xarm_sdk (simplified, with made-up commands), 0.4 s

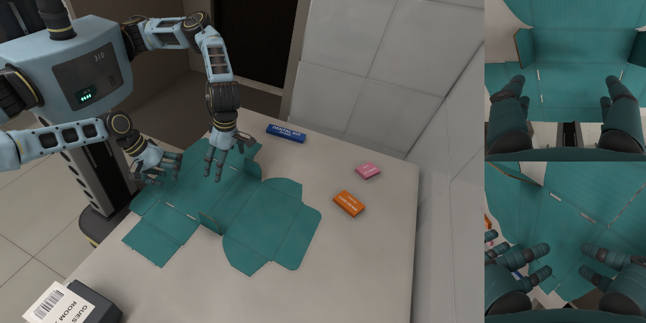R 448 -73 69, 47 23 -85, -76 -38 -53, 37, tips 19 -26 111, 19 27 111, -19 27 111, -19 -27 111. L 560 39 109, -1 0 -100, 0 -100 0, 112, tips 19 66 131, 19 -66 131, -19 -66 131, -19 66 131. Base. Camera 865 -425 684, -33 61 -72, 86 50 4
right.set_servo_cartesian([448.2, -73.0, 68.5, -148.0, 0.0, -63.7])
right.set_gripper_position(280)
right.move_thumb(18.6, -26.5, 111.1)
right.move_index(18.6, 26.5, 111.1)
right.move_middle(-18.6, 26.5, 111.0)
right.move_ring(-18.6, -26.7, 111.1)
left.set_servo_cartesian([560.0, 38.5, 109.2, 179.9, 0.3, -0.2])
left.set_gripper_position(850)
left.move_thumb(18.7, 66.5, 130.9)
left.move_index(18.6, -66.2, 130.9)
left.move_middle(-18.6, -66.3, 130.7)
left.move_ring(-18.6, 65.9, 131.1)
base.move(0.0, 0.0, 0.0)

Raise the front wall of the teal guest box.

right.set_servo_cartesian([397.5, -59.2, 46.9, -148.1, 0.1, -83.7])
right.set_gripper_position(283)
right.move_thumb(18.6, -26.7, 111.1)
right.move_index(18.6, 26.8, 111.2)
right.move_middle(-18.6, 26.8, 111.1)
right.move_ring(-18.6, -26.9, 111.2)
left.set_servo_cartesian([559.2, 4.3, 75.0, 179.8, 0.2, -0.2])
left.move_thumb(18.7, 67.1, 130.9)
left.move_index(18.6, -66.5, 131.2)
left.move_middle(-18.6, -66.0, 130.8)
left.move_ring(-18.6, 66.1, 131.9)
base.move(-0.1, 0.1, 0.0)
